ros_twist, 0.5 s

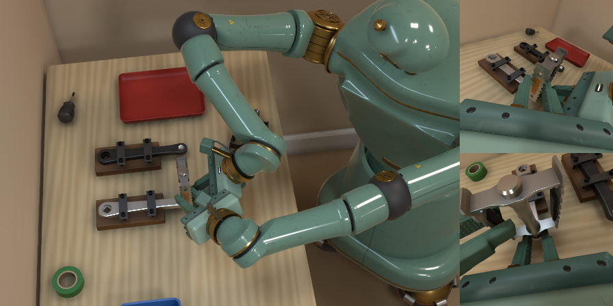R 616 -248 843, 49 -52 -70, -73 -68 -1, 18. L 649 -233 898, -22 -90 -37, -97 23 1, 21. Camera 1229 377 2216, -44 -37 -81, -62 78 -2

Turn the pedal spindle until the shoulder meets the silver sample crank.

right_twist: {linear: {x: -0.007, y: -0.001, z: 0.000}, angular: {x: 0.00, y: 0.01, z: 0.48}}
right_gripper: {position: 0.033}
left_twist: {linear: {x: -0.011, y: 0.010, z: 0.000}, angular: {x: 0.01, y: 0.00, z: 0.17}}
left_gripper: {position: 0.019}
